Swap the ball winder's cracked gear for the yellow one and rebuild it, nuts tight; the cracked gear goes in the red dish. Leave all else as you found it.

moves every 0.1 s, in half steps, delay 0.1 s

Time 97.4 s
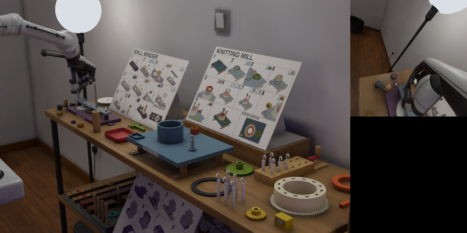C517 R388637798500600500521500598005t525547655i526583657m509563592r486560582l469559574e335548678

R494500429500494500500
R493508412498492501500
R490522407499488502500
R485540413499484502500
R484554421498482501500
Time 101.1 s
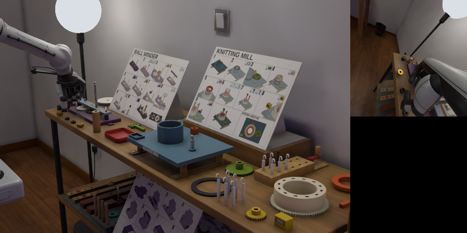C517 R383646763500600500499500600014t525542655i524592657m509562605r486557594l470555584e323545658

R499488498
hold
hold
hold
Rt500499501i500501503m500500501
Rt500490511i498512514m499501513
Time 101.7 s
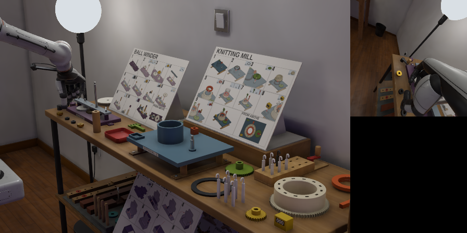C517 R383644763500600500499500600014t525542655i524593657m509562605r486557594l470556584e323545658

Rt499471521i500532521m498520549
Rt498453519i504546516m497551567
Rt500458510i510540506m499582555
Rt498472500i505521499m500559525
Rt498488498i506508499m503535503
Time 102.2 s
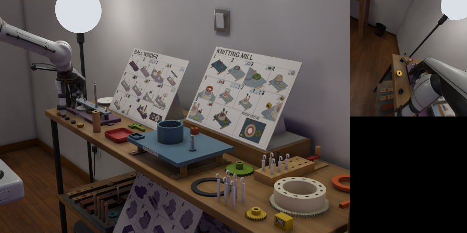C517 R383644763500600500499500600129t523490677i531646678m506635679r486557594l470556584e323545658

Rt498494498i503503499m503515499
hold
hold
Rm500501500
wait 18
R500488500t500507501i500495501m500498500
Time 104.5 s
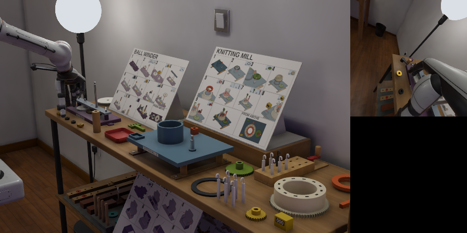C517 R383644763500600500499500600136t521485675i534649677m509649678r486557594l470556584e323545658

R502476499t500513501i500488501m500493500
R505466503500506500500t500517501i500484501m500488500
R508468506500512500500t500514500i500487500m500488500
R513476509500518500500t500514500i500488500m500488500
R517484514499522498500t500515500i500487500m500488500
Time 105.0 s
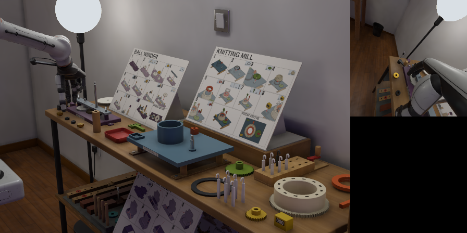C517 R384638764499600500506500600109t522504676i533631678m509636678r486557594l470556584e322545656

R519488515499526498500t500516500i500487500m500488500
R521488515502528499500t500514500i500488500m500488500
R521488517502530499500t500510500i500488500m500488500
R520488517499528498500t500508500i500488500m500488500
R521488517499528498500t500508500i500488500m500488500
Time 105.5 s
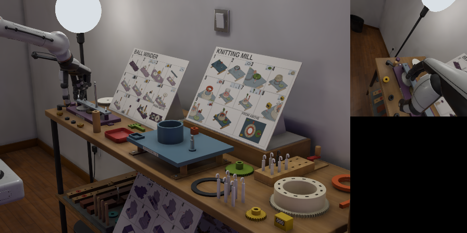C517 R390635769499600500531500595069t522524676i533611678m509617678r486557594l470556584e323545657

R521488515501528498500t500508500i500490500m500488500
R521486515501528498500t500506500i500495500m500488500
R520488517499528498500t500501500i500497500m500495500
R521488517499530498500t500502500m500495500
R521488517499530498500t500505499i500496499m500498499r500500499l500500499
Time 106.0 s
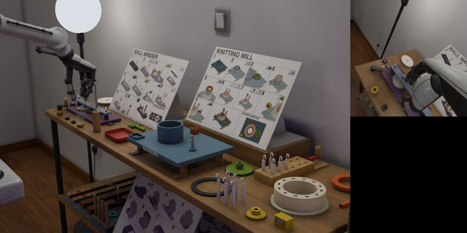C517 R396632774499600500556501583047t522532676i533600678m509602678r486557594l470556584e325545660

R521486517501528498500t500500501i501500500m500498500r499500500l500500501
R521488517501528498500t500503500i500498500m500498500r500500499l500500499
R519490515499526498500t501510498i499495499m500494499r500501496l500501497
R516496512499524498500t500499500i500501500m500500501r501500500l501500500
R513510509499518498500t500497500m500502500r500500501
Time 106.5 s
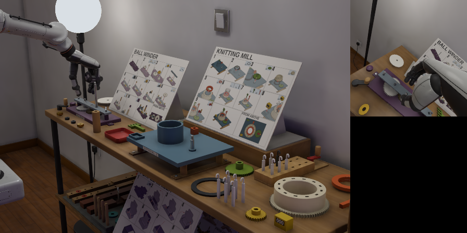C517 R401629779499600500576500565034t522540675i533595677m509596677r486557591l469556582e328545666

R510524505499512498500t499493501l500500502
R505528503499506498500m500501500l500500501
R500524500
R499514498500500500500
hold
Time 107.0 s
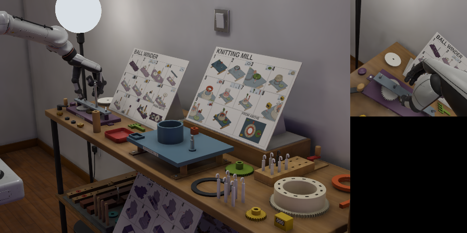C517 R403635780500600500581500559044t521534676i534599678m509599678r486557594l470556585e330545669

hold
hold
hold
R499514496t500502500i500498500m500498500
R499532496t500505499m500497499l500500499
R499540498t500502500i500499500m500498500l501500500
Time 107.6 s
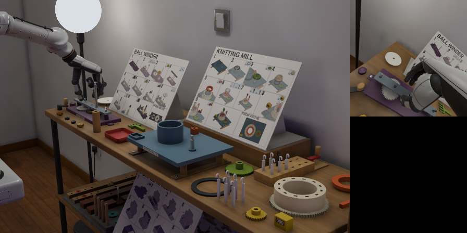C517 R403638780500600500581500559042t521535676i534598678m509598678r486557594l470556585e330546670

R499534498t500505499i499498500m500497499r500500499l500500499
R499520498t501511498i499495499m500495498r500500496l501501497
Rt500499500i499500500m500499500r500500501l500500501
Rt500495501i500502500m500503501
Ri501500501m500500502l500499502
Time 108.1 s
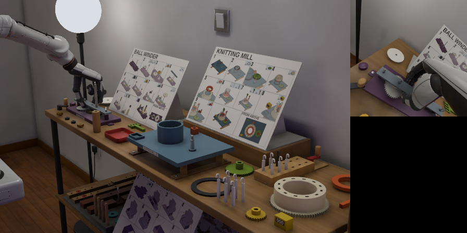C517 R403644780500600500581500559033t522540675i533595677m509594677r486557593l470556583e331546671

Ri501497501m500496501
Rm500495500
Ri500494500m500494500
Ri500494500m500494500
Ri500494500m500499500
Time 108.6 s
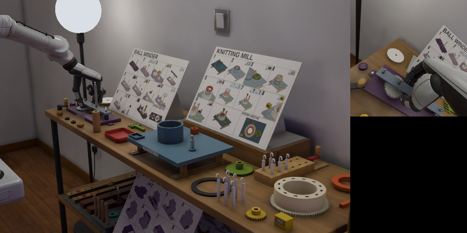C517 R403644780500600500581500559034t521535676i534591678m509591679r486557594l469555585e331546671

Rt500505499i499497499m500497498r500500499
R499500496t501518496i498491497m499491496r500500496l501501497
Rt502529492i498486495m499485494l501501496
Rt503529491i498484494m499484493r500500496
Rt503530491i498483494m499483493r500500496l501501496
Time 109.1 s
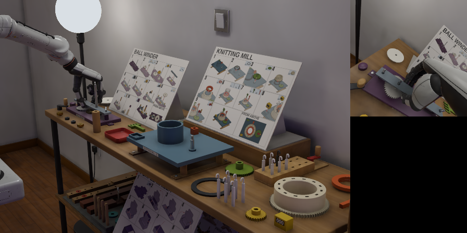C517 R403644780500600500581500559026t521541675i534589678m509589678r486557591l470556581e331546671

Ri497483494r500500496
Rr500501496l501501497
Rr500501496l500501497
hold
Rm500483493r500501496l500501497
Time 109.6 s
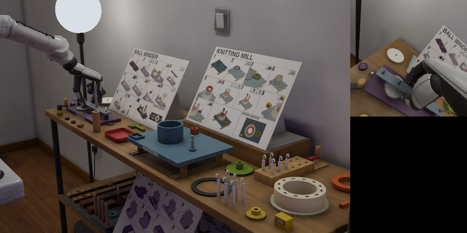C517 R403644780500600500581500559026t521541676i533588678m508588678r486558585l470558576e331546671

R499494496
R499488496r499501497l500501497
R499478496
R499470496r499502498
R499462496
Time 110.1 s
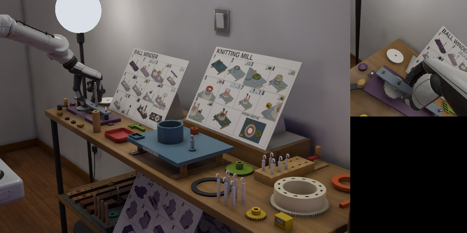C517 R403641780500600500581500559026t522541676i533588678m509588678r486559581l469559573e330546670

R499452496
R499428496
R499408496
R499400496
R499406496
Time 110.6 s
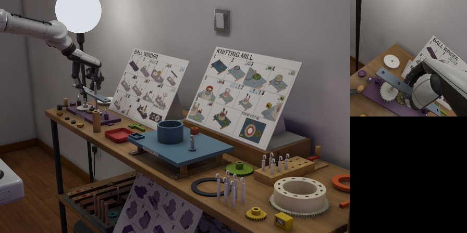C517 R403623780500600500581500559026t521541676i533588678m509589678r486560580l469559572e328545666

R493436492
R485468485
R463488471
R442498457
R434516450
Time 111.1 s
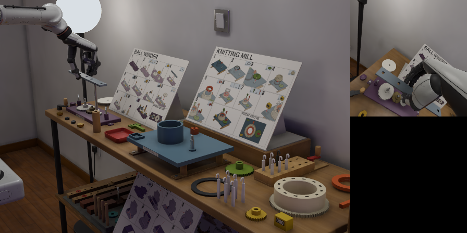C517 R397611775500600500581500559026t521541676i533588678m509588678r486560580l469559572e323545658

R437538454
R453568466
R471592479
R482604487
R483606486
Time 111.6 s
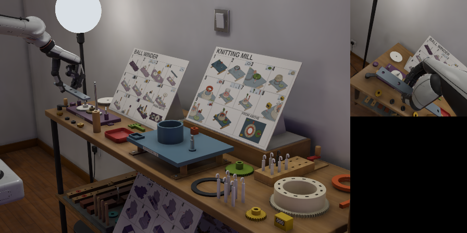C517 R384628766500600500581500559026t521541676i533588678m509588678r486560580l469559572e320545649

R486594487
R487582491
R492554494
R497530497
R502510499
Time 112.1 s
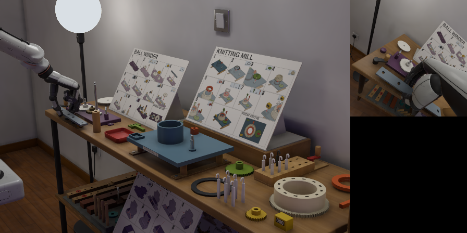C517 R381650764500600500581500559026t521541676i533588678m509588678r486560580l469559572e321545652

Ri498484495r500501499
hold
R499502498
R500498500
hold
hold
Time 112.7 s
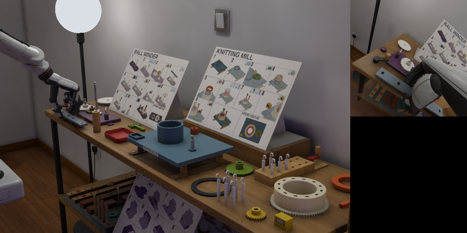C517 R381650764500600500581500559026t522541676i534588678m509588678r486561579l469559572e321545653

hold
R501500498t503526492i498487496m499486494
Rt501511498i499494499m499494498
Rt500499500i500501500m500501500
hold
Rt500499500i500502500m500502500
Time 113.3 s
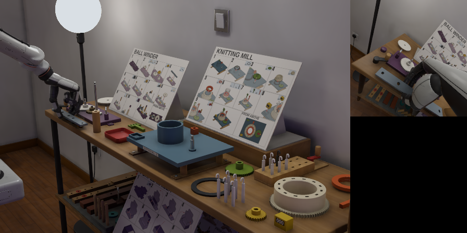C517 R381650764500600500581500559030t522539676i534590678m509590678r486561579l469559572e321545653

Rt500498500i500502500m500502500
Rt500496500i500505500m500505500r500500501l500500501
Rt500495500i500507500m500507500r501496504l499499502
Rt500497500r501497509l500497507
Rt500501500r500499506l500498505
Ri499498500m500499500r499500510l502498510
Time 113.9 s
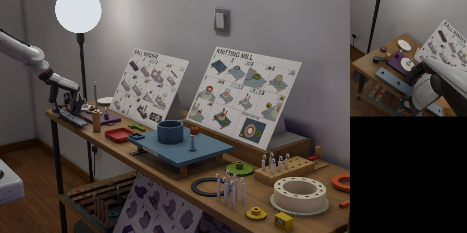C517 R381651764500600500581500559042t522534676i534597678m509597678r487557586l468557577e321545653

R499486498t500503500m500498499l502499506
R499472498t500501501m500498500l501499505
R501470502502496499500t500502500i500498500m500498500
R505476509502488499500t500507499i500497499m500496499r500500498l500500498
R509482516500478500500t499501500i500501500m499500500r500500501l501500500
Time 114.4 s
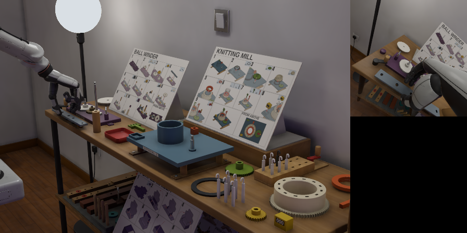C517 R381646765500600501579499561036t522537677i533594678m509595678r486557594l469555584e320545651

R512480521500470500500m500501500r500500501
R514478525502466499500
R514476527504464499500t500499500
R515474529504462499500
R514474527504462501500
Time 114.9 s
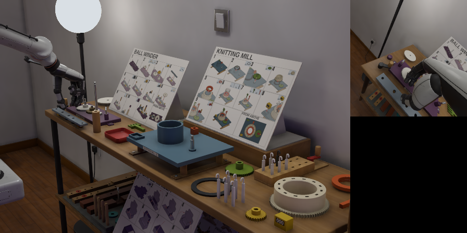C517 R384640772501600501557498582036t521538677i533595678m509595678r486557594l470555584e322545655

R518476526504464501500
R525478522504464501500
R543482511504466501500
R563488496504470501500
R575494485504474501500
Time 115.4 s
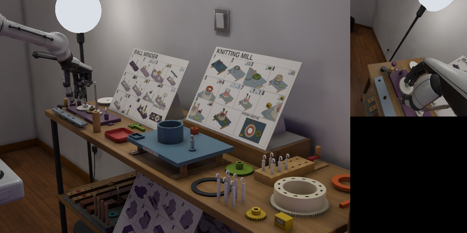C517 R393635777501600503527496596036t521538677i533595678m509595678r486557594l470555584e328545664

R575502478504480501500
R557512481502486499500
R528524490
R511522495500498500500
hold
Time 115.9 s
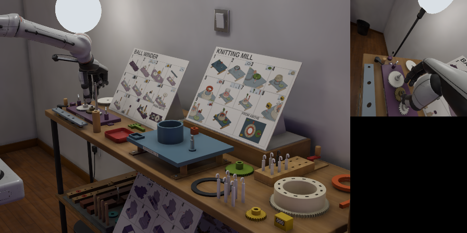C517 R407638774500600505513495599036t521538677i533595678m509595678r486557594l470555584e335546669

hold
hold
hold
R499512498t500504500i500495500m500496500
R499526498t500505500i500494500m500495500
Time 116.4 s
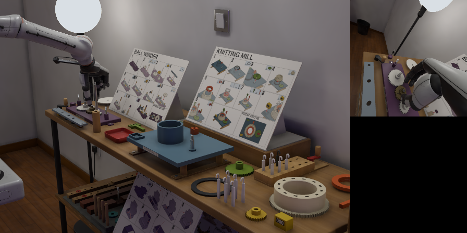C517 R407639774501600506513494599036t521538677i533595678m509595678r486557594l470555584e336546669

R499532498t500501500i500498500m500499500
R500528500t500504499i500498499m500498499r500500499l500500499
R499516498t500501500i500499500m500499500r500500499l500500501
Rt500504499i500497499l500500499
Rt501507498i500495499m500497499r500500496l500501497
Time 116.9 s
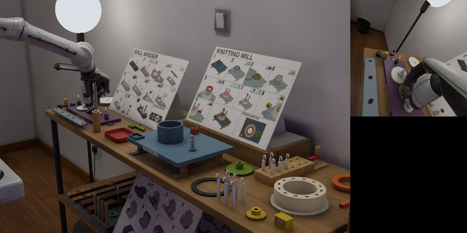C517 R407646774500600505513495599026t521543676i533590678m509590677r486557593l470555584e337546671

R499498498t501511497i499494498m500494498l501501496
Rr500500496l501501496
Rt500506499i500498500m500498500r500500496l501501496
R500498500i500498500r500501496
R500500500i500497500m500499500r500501496l500501497
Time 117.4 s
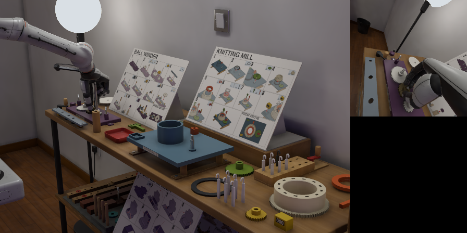C517 R407646774501600505513495599017t522548675i533586677m509586676r486557587l470557579e337546671

Rt500507498i500496499m499498499r500501496l500501497
Rr500501496l500501497
Rr500501496l500501497
Rm500499500l500501497
Rr499502498l500501498
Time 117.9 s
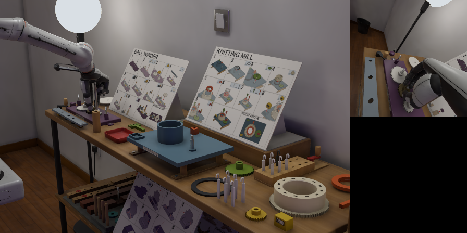C517 R407646774501600505513495599015t522548675i534585677m508585676r486559582l469559574e337546671

Rr499502498
Rt501507498
R499498498r500501499
R499492498r500501499
R500484500
R500462500i499496499
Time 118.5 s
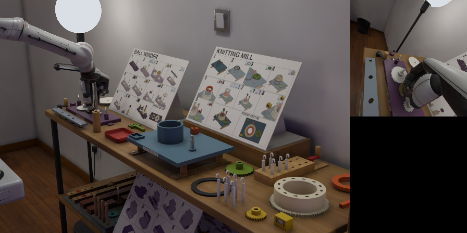C517 R407645774501600505513495599015t522548675i534585677m508585676r486561580l469559572e337546670

R499446498
R499446498
R496452495500502500500t501507499
R491450484500504500500
R484446467500506500500i499495499m500498500
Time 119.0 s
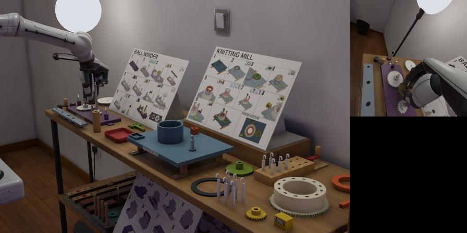C517 R407632773501600506514494599015t522549675i534585677m508585676r486561579l469559572e332545666

R473460441498510501500i499494499
R466480420498512501500t501507498m500497499
R475494407500514500500
R494498400498516501500
R522500404496518501500t501508498i499493498m500497499
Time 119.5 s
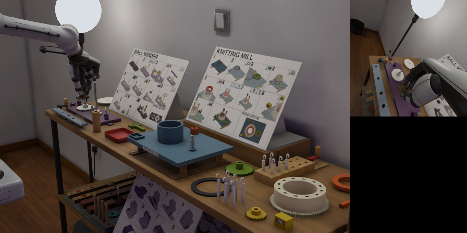C517 R401625754502600506525493597014t521549676i534585678m508585677r486561579l469559572e315545652

R548500413496516501500
R563500417497514503500
R570500419498514501500
R571502423498514501500
R570502424496514501500
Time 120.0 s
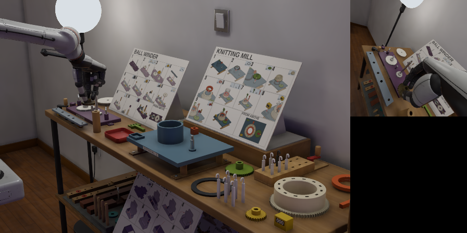C517 R415625731502600506539493592014t521549676i534584678m509584676r486561579l469559572e313545654

R571500423496514499500t502509498m500498500
R571500423498514499500
R571500423498514499500
R570502426498514499500i498492497m500497499
R562514434498514499500
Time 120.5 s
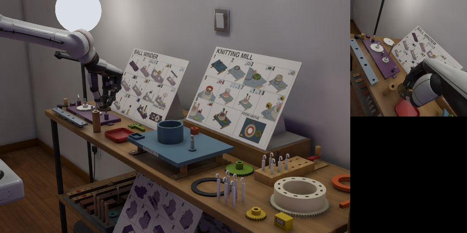C517 R435625710503600505550494586013t521550676i534584678m509584677r486561579l469559572e322545658

R549530446498512499500
R531554464498506499500t503510497i499492498
R515570481
R507564494498502499500
R501544498
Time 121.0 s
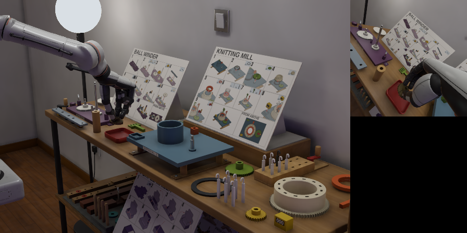C517 R444638700502600505556495583013t522550676i534584678m509583677r486561579l469559572e330545659

R498522501
hold
R500498500
hold
R502500499i498491497m500499500
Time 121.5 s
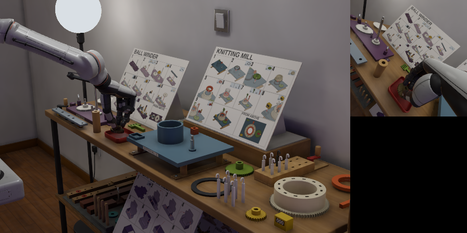C517 R445642700503600504557495582012t522550676i534584678m509582677r486561579l469559572e331545659

R512504497
R521508494
R517518495
R506526498
R500518500t500504499i500497499r500500501
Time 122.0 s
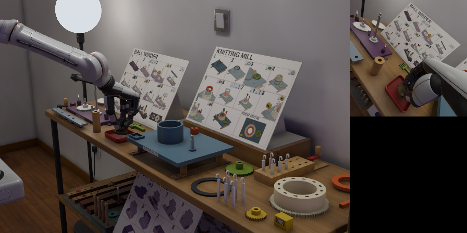C517 R448645699503600504557495582003t523556674i533578676m509582677r486561579l469559572e336545659

Rm500499500l501499501
Rt498499501i500502501m500498499
Rt499501500i499500500l501500501
Ri500499500m500498499r500500499l500501500
R500500500t499501500i500498500l500501499
hold
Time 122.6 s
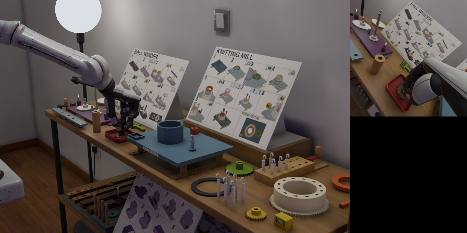C517 R448646699503600504557495582000t523559673i533578676m509579676r486561580l469559573e336545659

Rt499501500m500499500r499501499
Ri500498500m500499500
Rm500499500
Rt500502500m500499500
R499498498t500501500
R499488498t499495501i500505500m500504501r501499502l501498503
R498480501t499484503i501513501m500513502r501496508l501496505
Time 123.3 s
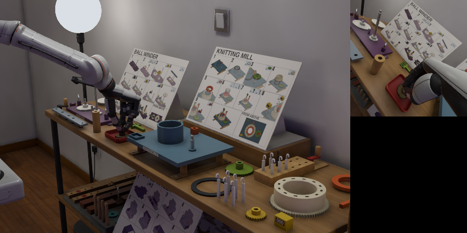C517 R448645699503600504557495582000t522559674i533577677m509578676r486561580l469559573e336545659

R498474501t499479503i501518501m500517502r501495509l500498508
R500478500r500498510l500499506
R500486500l501500503
Rt500497500r499501505l501500502
Rl501500502
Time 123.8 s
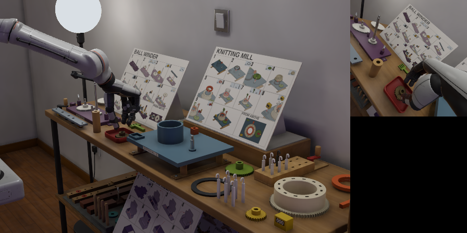C517 R448641699503600504557495582035t521539677i534595678m509595678r486557592l470556581e334545659

Rl500500502
R499496498l500500502
R499484498l500499502
R501468498
R505448490l501499501
R513432482
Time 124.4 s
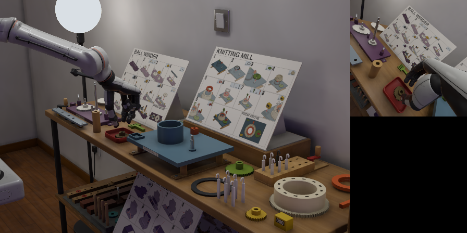C517 R448636699503600504557495582035t521538677i534595678m509595678r486557594l469556584e333545659

R520420475
R523418472
R523418472
R520426475
R513444482
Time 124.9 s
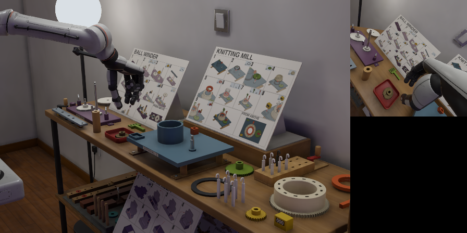C517 R454615692504600504557494582036t521538677i534595678m509595678r486557594l470555584e335545658

R509464487
R505484494
hold
hold
hold
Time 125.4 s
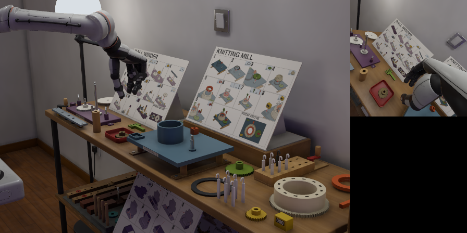C517 R456608690503600504557495582036t521538677i534595678m509595678r486557594l470555584e336545658

hold
hold
R498498501
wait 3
B500498500
B500492500
B500483500
B500475500
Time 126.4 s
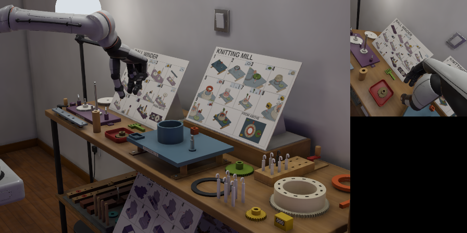C517 R458608687503600504557495582036t521538677i534595678m509595678r486557594l470555584e338545655

B500468500
B500460500
B500453500
B500448500
B500443500
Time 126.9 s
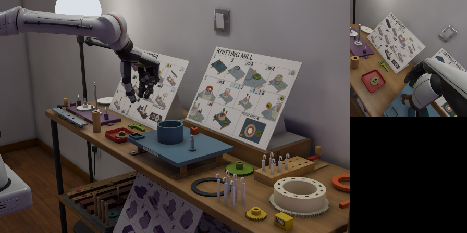C517 R471608668503600504557495582036t521538677i534595678m509595678r486557594l470555584e351545637

B500439499
B500434499
B501432500
B501431500
B500431500
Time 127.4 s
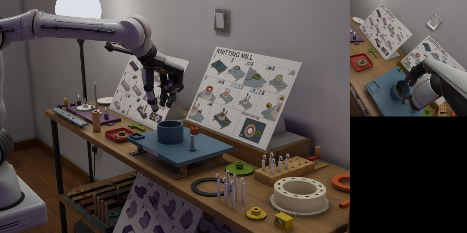C517 R492608639503600504557495582036t521538677i534595678m509595678r486557594l470555584e372545607

B500430500
B500432500
B500434499
B500437499
B500441500
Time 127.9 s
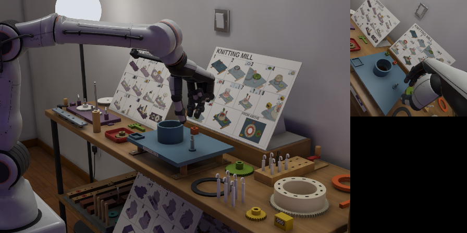C517 R514608608503600504557495582036t521538677i534595678m509595678r486557594l470555584e394545577

B500447500
B500452500
B500459500
B500466500
B500473500
